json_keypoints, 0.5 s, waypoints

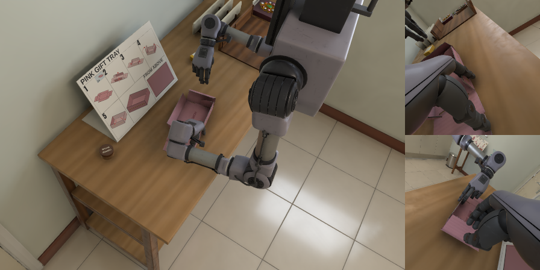R 345 -161 121, -13 11 -99, -9 99 12, 16, tips 15 31 124, 22 62 125, 5 62 125, -11 40 66, -27 38 60. L 278 75 16, -7 -2 -100, 1 100 -2, 90, tips 15 7 124, 25 -96 127, 5 -102 125, -11 -40 64, -27 -38 59. Base. Camera 10 874 1292, 17 -54 -82, -92 -40 7
{"right": {"points": [360.5, -174.4, 239.2, 346.9, -179.0, 118.7, 343.6, -143.5, 123.1], "thumb": [14.9, 31.4, 124.3], "index": [21.8, 62.1, 125.4], "middle": [5.0, 62.3, 125.3], "ring": [-11.3, 40.0, 66.2], "little": [-27.0, 37.5, 59.7]}, "left": {"points": [285.6, 77.8, 135.6, 278.4, 130.1, 14.5, 277.2, 19.8, 17.2], "thumb": [15.2, 6.8, 124.1], "index": [24.9, -95.6, 127.3], "middle": [5.0, -101.6, 125.2], "ring": [-11.3, -40.1, 64.4], "little": [-27.2, -38.2, 58.5]}, "base": [0.0, 0.0, 0.000]}

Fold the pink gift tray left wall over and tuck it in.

{"right": {"points": [350.0, -250.1, 158.5, 348.5, -231.3, 37.5, 345.3, -185.5, 54.5], "thumb": [14.8, 25.3, 124.3], "index": [22.4, 68.3, 125.3], "middle": [5.0, 68.4, 125.2], "ring": [-11.5, 40.0, 66.3], "little": [-27.3, 37.5, 59.1]}, "left": {"points": [285.6, 77.4, 134.2, 278.2, 129.8, 13.5, 277.0, 20.6, 15.6], "thumb": [15.4, 6.4, 124.2], "index": [25.8, -99.9, 125.5], "middle": [5.0, -100.3, 125.0], "ring": [-11.4, -40.1, 64.6], "little": [-27.2, -38.2, 58.1]}}
